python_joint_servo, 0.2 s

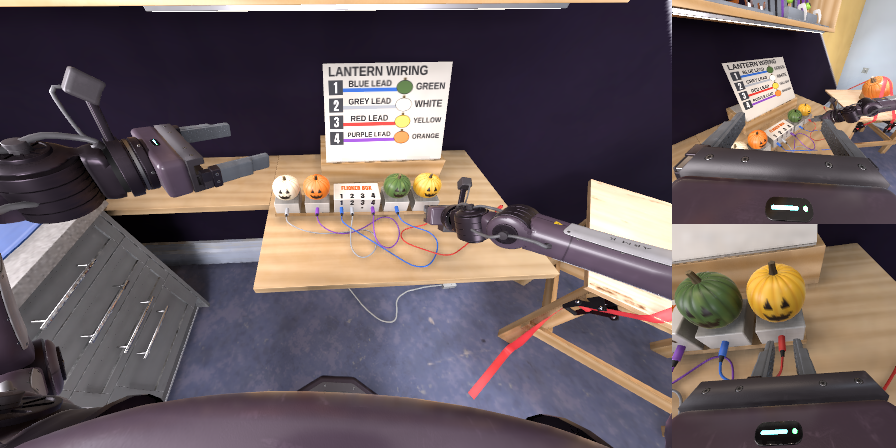R joints 83 66 -106 106 -18 -34 -74, 632 -278 66, 80 4 -59, 5 -100 0, 26. L joints 17 49 28 141 -71 0 -87, 452 169 378, 71 -67 -19, -69 -72 -3, 110. Torso joints 680. Base. Camera 133 3 568, 65 3 -76, 4 -100 0
right.servo_j([1.450, 1.155, -1.844, 1.850, -0.307, -0.592, -1.298])
right.gripper.move(0.026)
left.servo_j([0.299, 0.863, 0.489, 2.464, -1.233, -0.002, -1.523])
left.gripper.move(0.110)
torso.move(0.680)
base.move(0.000, 0.000, 0.000)

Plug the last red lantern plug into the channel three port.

right.servo_j([1.464, 1.224, -1.815, 1.896, -0.365, -0.648, -1.239])
right.gripper.move(0.032)
left.servo_j([0.300, 0.863, 0.486, 2.463, -1.232, -0.003, -1.524])
